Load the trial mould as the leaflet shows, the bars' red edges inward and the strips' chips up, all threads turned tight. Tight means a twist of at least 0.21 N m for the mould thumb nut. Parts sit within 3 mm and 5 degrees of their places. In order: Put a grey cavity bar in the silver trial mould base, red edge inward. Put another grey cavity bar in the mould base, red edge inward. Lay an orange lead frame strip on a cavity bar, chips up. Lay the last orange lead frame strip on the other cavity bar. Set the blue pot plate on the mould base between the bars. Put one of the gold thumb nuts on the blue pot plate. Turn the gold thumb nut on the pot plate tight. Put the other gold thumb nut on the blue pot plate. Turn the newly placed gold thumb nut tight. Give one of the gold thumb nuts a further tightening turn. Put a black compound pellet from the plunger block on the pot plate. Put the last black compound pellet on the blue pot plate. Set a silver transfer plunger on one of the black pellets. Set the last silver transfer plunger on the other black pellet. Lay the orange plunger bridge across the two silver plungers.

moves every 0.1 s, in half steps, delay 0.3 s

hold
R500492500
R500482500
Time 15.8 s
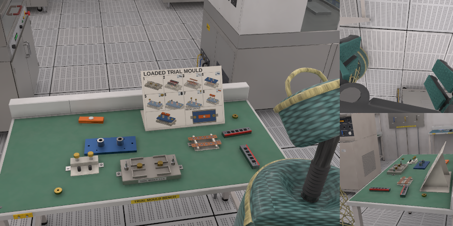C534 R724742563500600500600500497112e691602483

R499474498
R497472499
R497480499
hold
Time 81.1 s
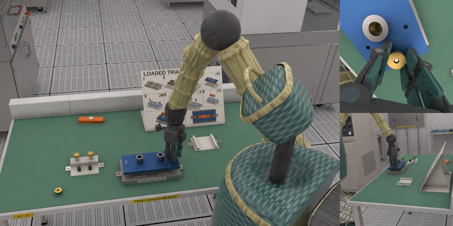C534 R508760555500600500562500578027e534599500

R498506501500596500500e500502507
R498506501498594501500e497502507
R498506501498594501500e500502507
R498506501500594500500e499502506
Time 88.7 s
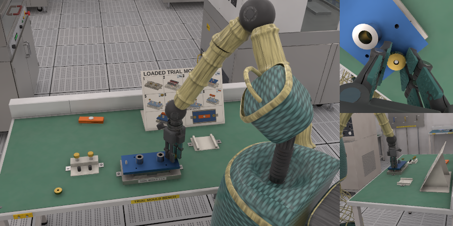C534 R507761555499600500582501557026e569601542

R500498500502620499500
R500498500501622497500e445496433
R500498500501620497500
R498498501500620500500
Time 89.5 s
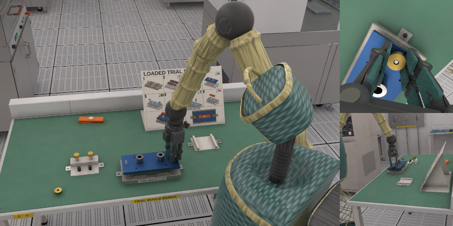C534 R508761555500600500537500407026e545597515

R497498502500530500500
hold
hold
R497498502500498500510
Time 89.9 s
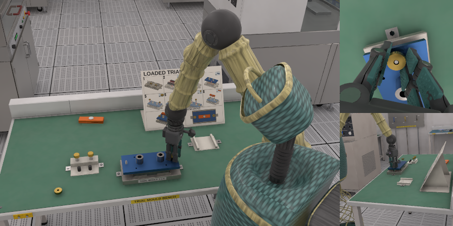C534 R508762555500600500463500407026e535599503

R497498502500498500507
R498498501
hold
R502500499500492500500
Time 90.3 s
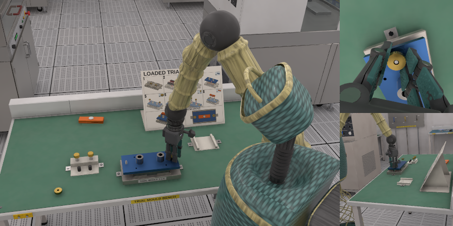C534 R508761555500600500459500409028e534599502

R500500500500454500500
R500500500500408500500
R502500499500384500500e555488564
R502500499500380500500
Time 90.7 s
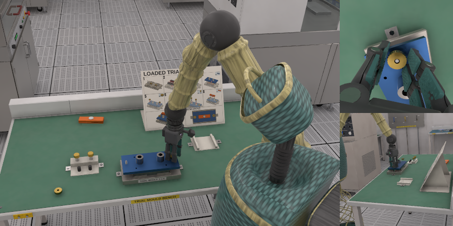C534 R508761555500600500462500408034e535599502

R499498498500380500500
R499498498500380500500
R500500500500380500500e553502568
R502500499500380500500
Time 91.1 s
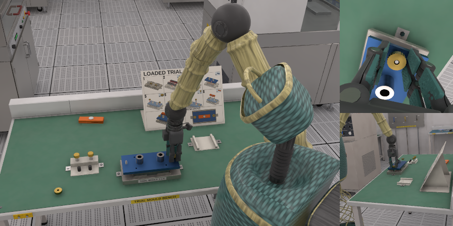C534 R508761555500600500537500407034e545597514

R500500500500380500500
R500500500500382500500e556514569
R499498498500380500500
R502500499500380500500
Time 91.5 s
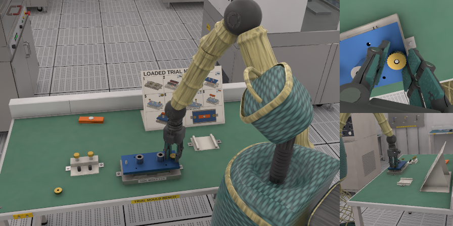C534 R508761555500600500596500472034e556597527

R502500499500380500500e562530578
R499500498500382500500
R500500500500380500500
R500500500500380500500e564550577
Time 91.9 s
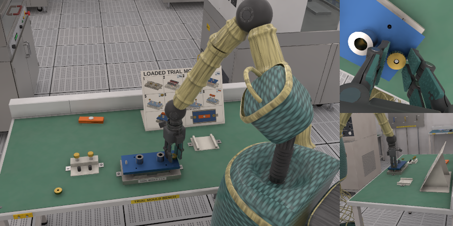C534 R508761555500600500582500557034e568601542

R500500500498380501500
R500500500498382501500
R502500499500382500500
R501500497500384500500e543552553
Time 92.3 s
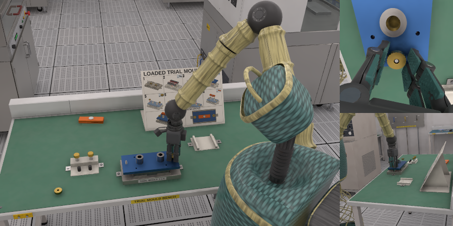C534 R508761555500600500506499600034e582609558

R499500498500388500500
R500500500500390500500e535550544
R500500500500390500500
R501500497498390501500
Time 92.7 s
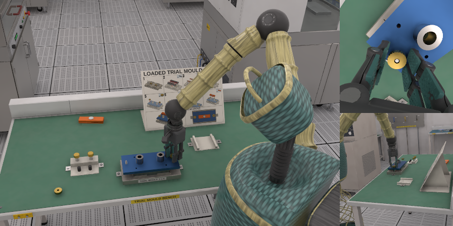C534 R508761555500600500427500568034e593621572

R499500498498392501500e527542530
R500500500500394500500
R500500500500404500500
R499500498500442500500e512522514
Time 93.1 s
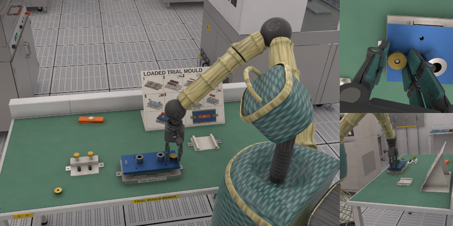C534 R508761555500600500400500493034e600631580

hold
hold
hold
hold
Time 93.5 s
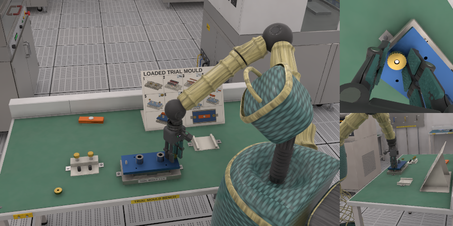C534 R508761555500600500424501435034e603637584

hold
R501500497
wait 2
R499498498500500500466
hold
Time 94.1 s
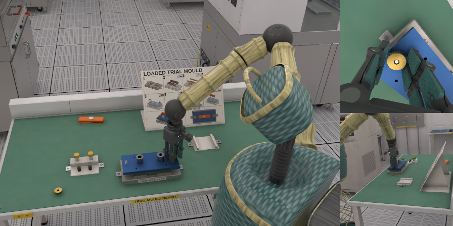C534 R508761555500600500425501434034e603638584

hold
hold
hold
R500500500500526500500
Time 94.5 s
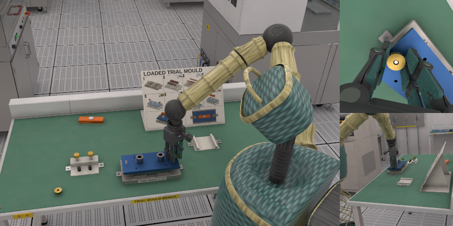C534 R508761555500600500425501434028e603638584

R500500500500568500500
R500500500500598500500e484468480
R500500500502608499500
R500498500501610497500e474458472
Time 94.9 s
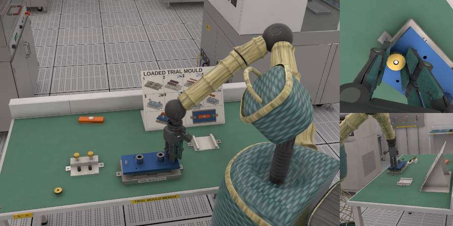C534 R508761555500600500416500445028e603637584

R500498500501610497500
R502498499501610497500e467454462
R502498499501612497500
R502498499501614497500e460450452
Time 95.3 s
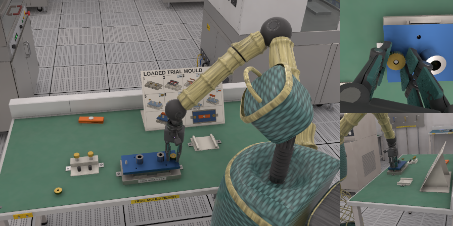C534 R507761555499600500402499521027e599629579

R502498499501616497500
R502498499501620497500e450446440
R502498499501622497500
R501498497501620497500
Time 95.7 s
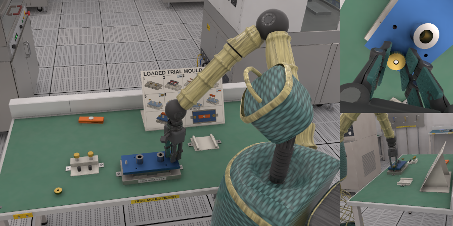C534 R507761555499600500450500587027e592619570

R501498497501620497500e437452424
R501498497501622497500
R501498497499622498500
R501498497501620497500
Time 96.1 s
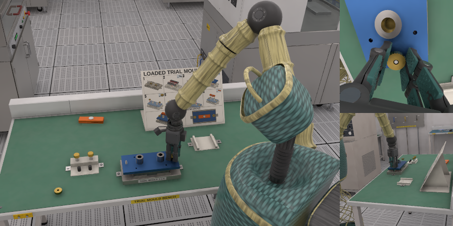C534 R507761555499600500537500593027e580608556

R501498497501620497500
R501496497502620499500e442480428
R499496496502620499500
R498496497499620498500
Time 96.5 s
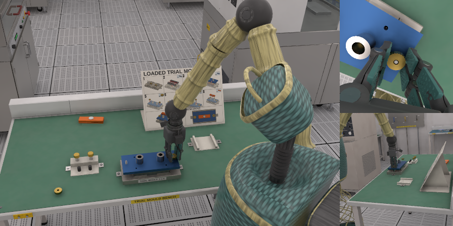C534 R508761555500600500596500529027e567600540

R498496497499620498500
R498496497500620500500
R496496498500620500500e451500434
R497496499499620498500
